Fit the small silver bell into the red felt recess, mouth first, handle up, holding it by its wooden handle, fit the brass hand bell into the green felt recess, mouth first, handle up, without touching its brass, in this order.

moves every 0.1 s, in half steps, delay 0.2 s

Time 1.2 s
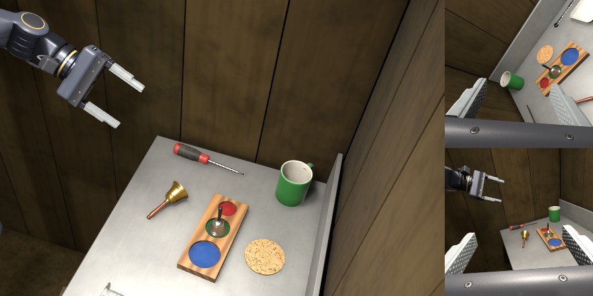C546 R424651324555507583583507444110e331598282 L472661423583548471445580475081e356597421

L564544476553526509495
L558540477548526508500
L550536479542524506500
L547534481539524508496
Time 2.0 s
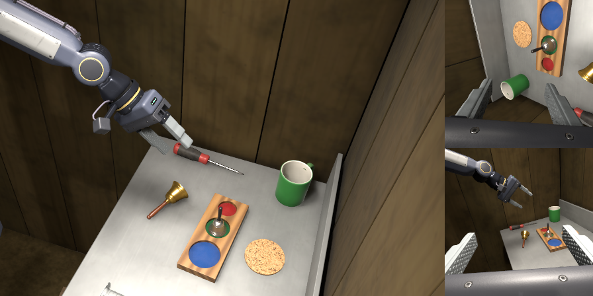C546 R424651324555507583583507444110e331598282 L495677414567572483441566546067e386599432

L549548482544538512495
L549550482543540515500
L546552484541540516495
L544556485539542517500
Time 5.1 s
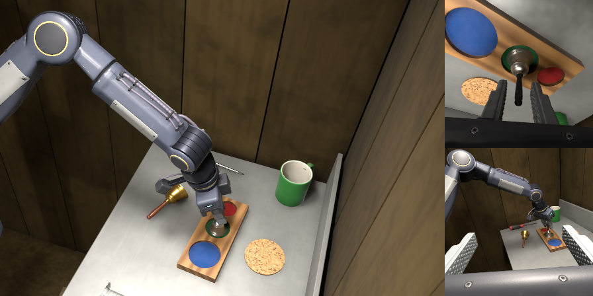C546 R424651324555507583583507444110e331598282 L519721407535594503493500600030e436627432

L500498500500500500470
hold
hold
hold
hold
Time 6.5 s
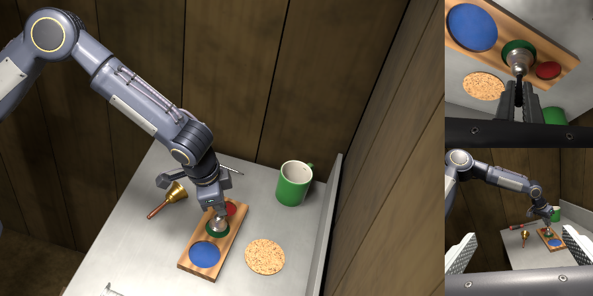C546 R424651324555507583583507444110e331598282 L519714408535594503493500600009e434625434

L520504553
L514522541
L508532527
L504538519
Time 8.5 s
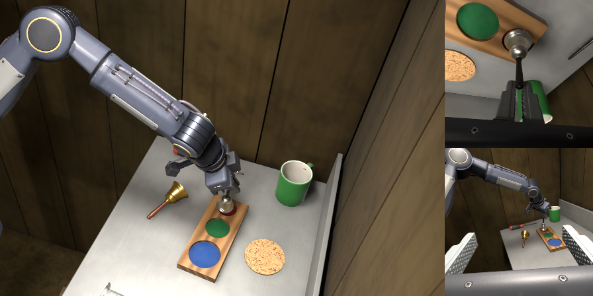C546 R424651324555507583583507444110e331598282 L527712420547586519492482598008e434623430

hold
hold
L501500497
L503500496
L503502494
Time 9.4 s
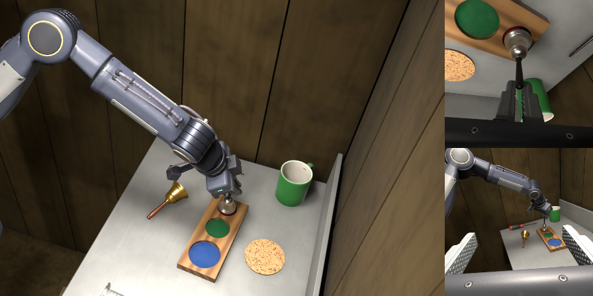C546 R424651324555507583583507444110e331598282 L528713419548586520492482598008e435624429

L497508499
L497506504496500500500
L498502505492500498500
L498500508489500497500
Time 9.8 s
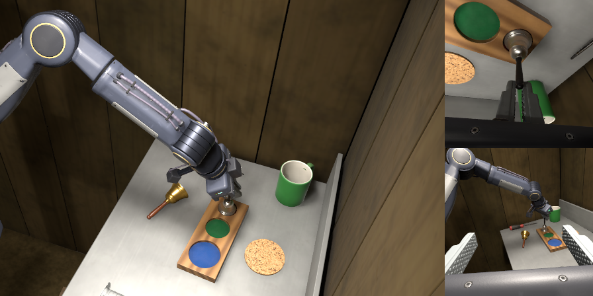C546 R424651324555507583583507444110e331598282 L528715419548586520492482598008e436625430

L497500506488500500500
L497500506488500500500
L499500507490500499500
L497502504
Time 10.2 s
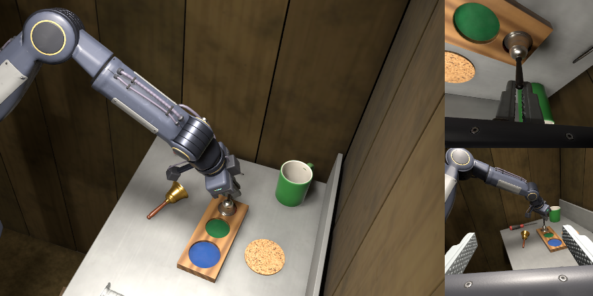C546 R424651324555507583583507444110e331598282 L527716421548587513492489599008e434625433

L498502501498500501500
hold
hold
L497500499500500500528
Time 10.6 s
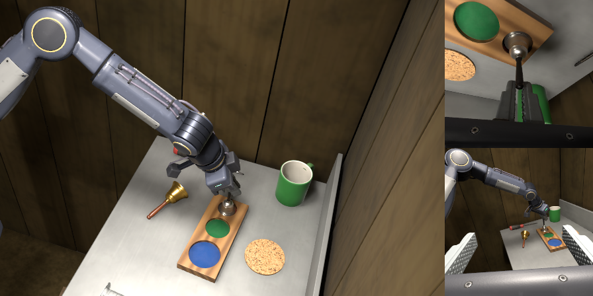C546 R424651324555507583583507444110e331598282 L528716421548587510492493599008e434626435

hold
hold
hold
hold
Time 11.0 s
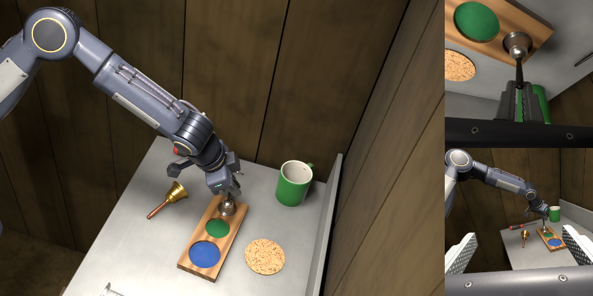C546 R424651324555507583583507444110e331598282 L527716421548587510492493599021e434626435

hold
L498496501
L493482499e493496508
L489466497
L484450495
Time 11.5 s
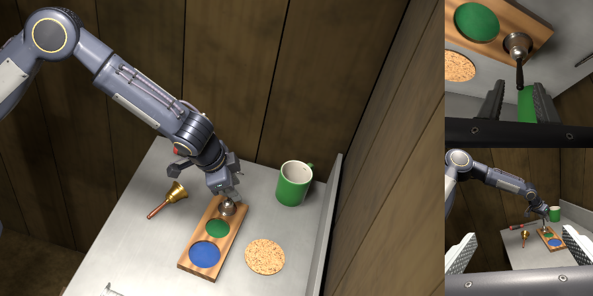C546 R424651324555507583583507444110e331598282 L527716421548587510492493599036e434625435

L476446495498496501503
L457456492495484503500
L437476489492472507506
L414494486491466509500
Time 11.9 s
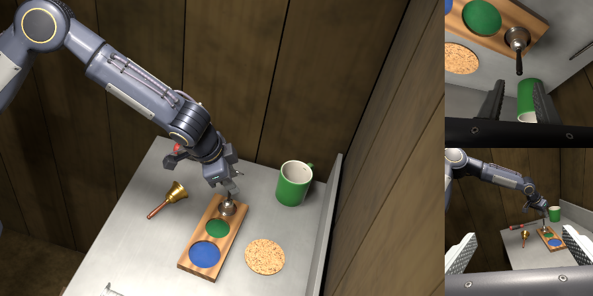C546 R424651324555507583583507444110e331598282 L524707421548587511490493599036e428620435

L399508483491464509503
L392518483492462507500
L387526483492462507503
L393532484493462508500e470480492
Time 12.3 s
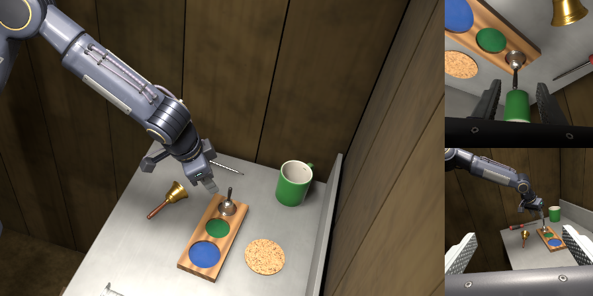C546 R424651324555507583583507444110e331598282 L506707418540590516466498594045e419611432

L394538486493462508504e478486494
L411542488495464507500
L427544493496468505500
L454544500497474504500
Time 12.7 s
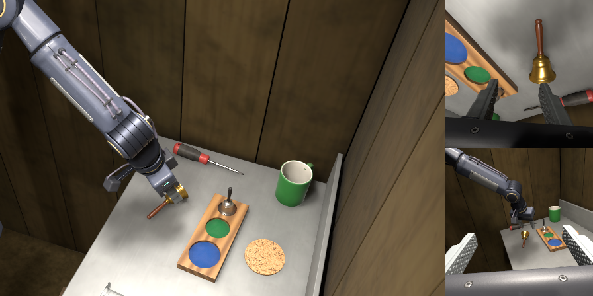C546 R424651324555507583583507444110e331598282 L485714415531593521443501582052e415608430

L474538503497480504500
L490522503499488503500
hold
hold
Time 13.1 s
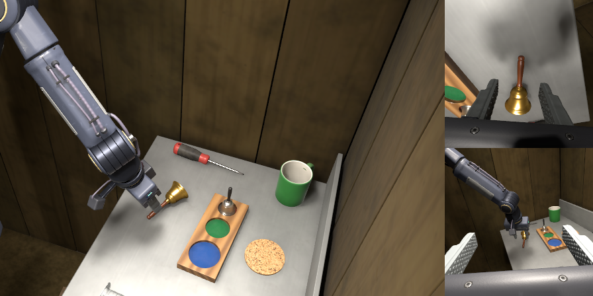C546 R424651324555507583583507444110e331598282 L476722414524594524429500571052e418609428

hold
L503516505500500500492
L508534509500500500484
L510548513
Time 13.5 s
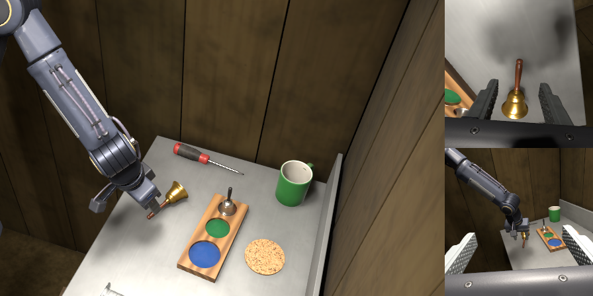C546 R424651324555507583583507444110e331598282 L477722414524594524429500570052e419609428

L511546512500500500478
L509540511
L507530508
L504522507
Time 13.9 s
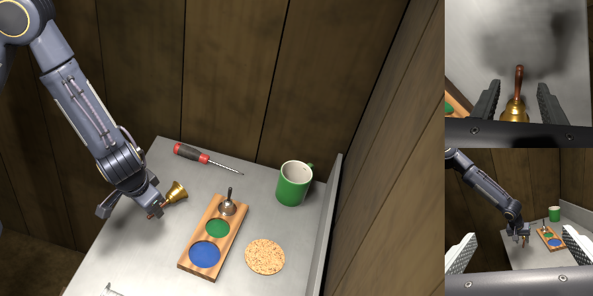C546 R424651324555507583583507444110e331598282 L479732417523594525429499570032e426614427

L500514504
L499506503
hold
hold
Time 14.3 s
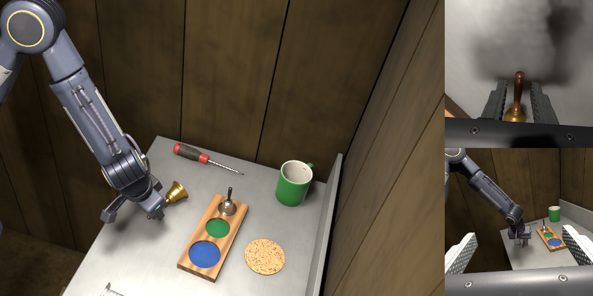C546 R424651324555507583583507444110e331598282 L480736418524594525429500570030e429616427

L497498499499500498470
hold
hold
L500498500
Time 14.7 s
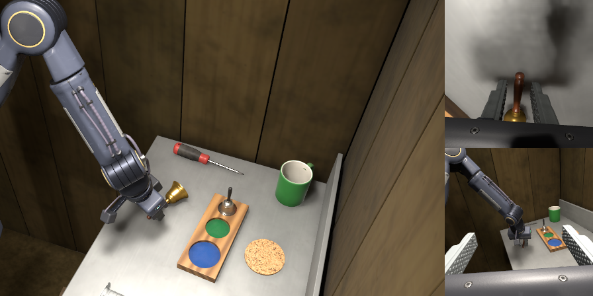C546 R424651324555507583583507444110e331598282 L480736418524594524429500570030e429616427

hold
hold
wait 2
L498486501500502500500
L498474501503504501500
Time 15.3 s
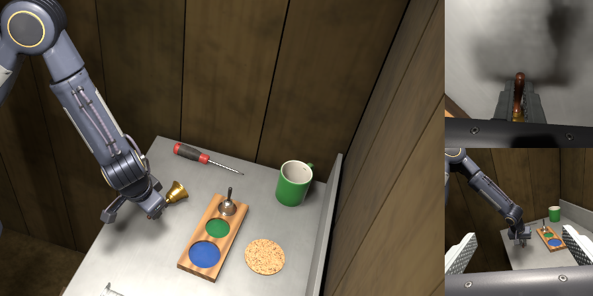C546 R424651324555507583583507444110e331598282 L480736418524594524429500570011e429616427

L500464500510514501500
L503462501517526502500
L507460501524538502500
L512460500531544506500e492492493
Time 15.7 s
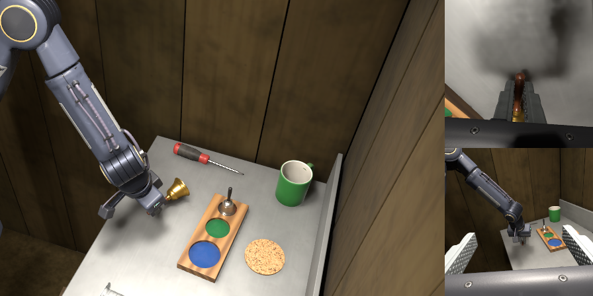C546 R424651324555507583583507444110e331598282 L480730418526593527436495577011e425613427

L515462498534548508500
L519464496535548510500
L520468495535548510500
L520472495538548511500
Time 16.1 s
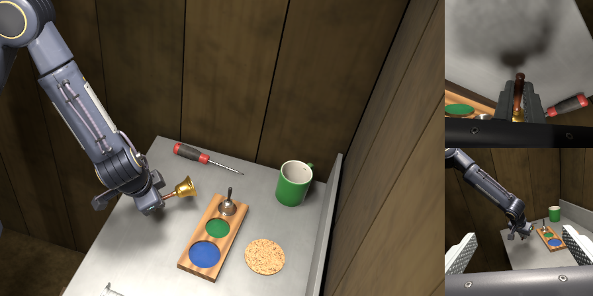C546 R424651324555507583583507444110e331598282 L484723418532587538465473590011e424612425

L521474497540546514500
L524476494541546516500
L525478495539542517500
L524480494539542517500
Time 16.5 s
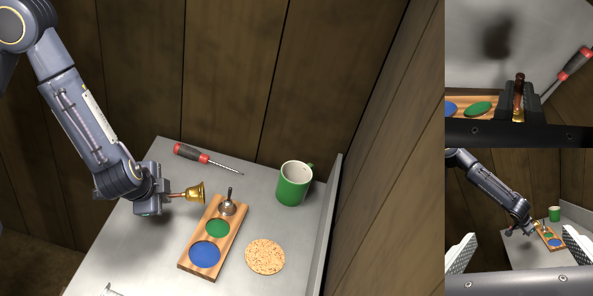C546 R424651324555507583583507444110e331598282 L488718417538578549499447585011e427613420

L524480494540540519500
L524482494541538520500
L525482495542536522500
L526484493545538523500
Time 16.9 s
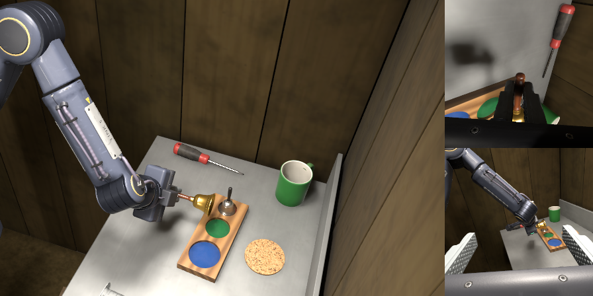C546 R424651324555507583583507444110e331598282 L494714416543569559529428563011e430615415

L526484493546536525500
L526486493546532525500
L526486493545530527500
L526488493545530527500
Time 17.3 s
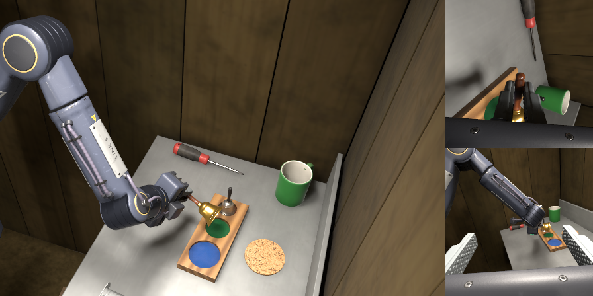C546 R424651324555507583583507444110e331598282 L500711414547557567555421528011e435618408

L524488494546528529500
L523490492546526529500e523526471
L525490491547522531500
L523492492547520531500
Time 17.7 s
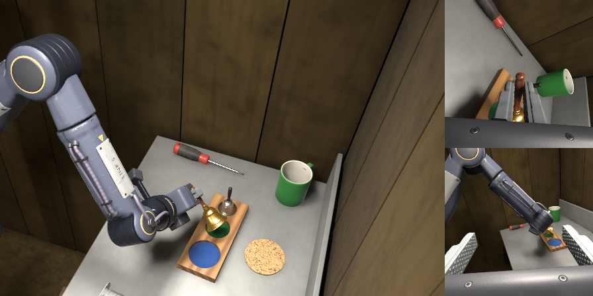C546 R424651324555507583583507444110e331598282 L505709413551544574573432490011e439622402

L525492491548520533500
L523494492548518533500
L523494492546516534500
L519496494545514532500
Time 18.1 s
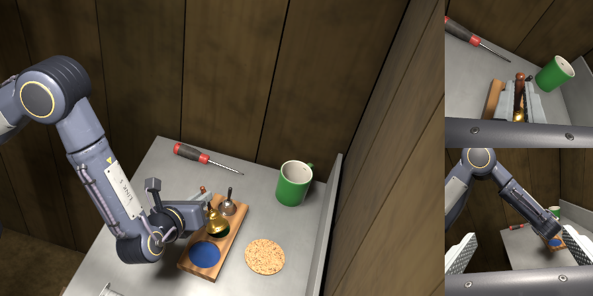C546 R424651324555507583583507444110e330598282 L510708411552530580583460461011e443628394

L515498494540510530500
L511500496533508525500
L510500497524506519500
L507502496518504511500
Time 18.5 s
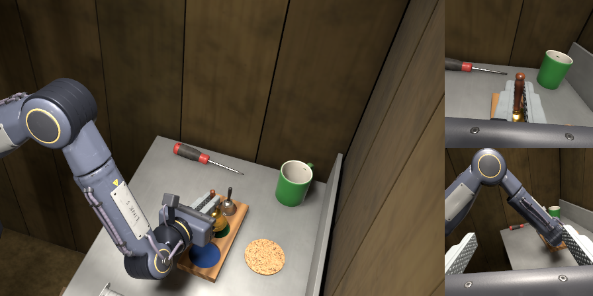C546 R424651324555507583583507444110e330598282 L514708409553518583585491447011e446634388

L503502498
hold
L499498503500500500500
hold
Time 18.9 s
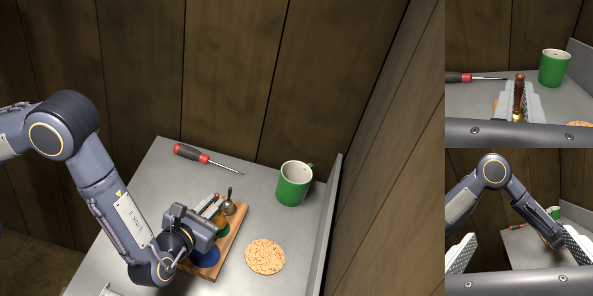C546 R424651323555507583583507444110e330598282 L515709409554515583584500445011e447636386

L498498501
hold
L501500497498500501500
L505502497497500502500
L507504496495500503500
L507504496495500503500
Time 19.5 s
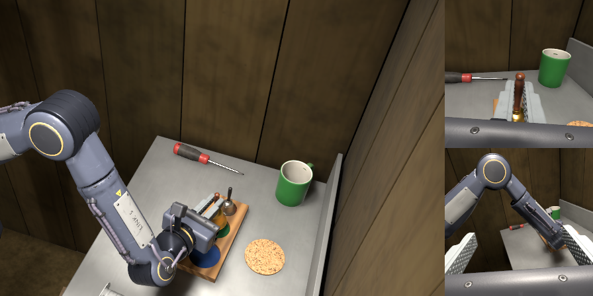C546 R424651324555507583583507444110e330598282 L516709408554516583584500445011e447636386

L506506494493500504500
L504508495493500504500
L503508496
L500508500498500501500
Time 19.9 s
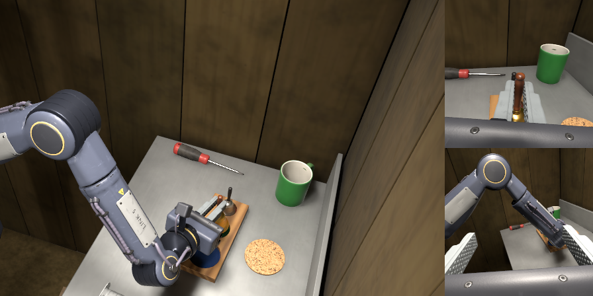C546 R424651324555507583583507444110e330598282 L517710408553521582584500446011e447636387

L498508501
L498508501
L498508501
L498506501
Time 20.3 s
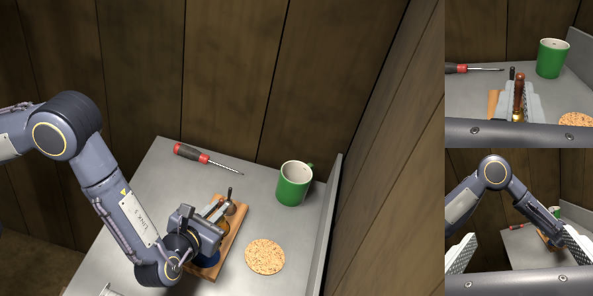C546 R424651324555507583583507444110e330598282 L518712407553522582584500446011e448637387

L498504501
hold
hold
L498502501500500500525
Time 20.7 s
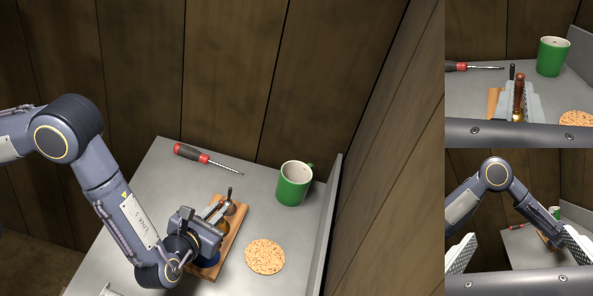C546 R424651323555507583583507444110e330598282 L518713407553522582584500446011e448638386

hold
hold
hold
hold
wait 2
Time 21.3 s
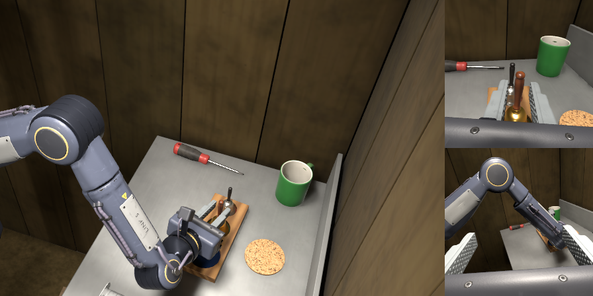C546 R424651323555507583583507444110e331598282 L518714407553522582584500446036e448639386

hold
L494492497
L489480488
L482464476500500500506e487476501
L475444464
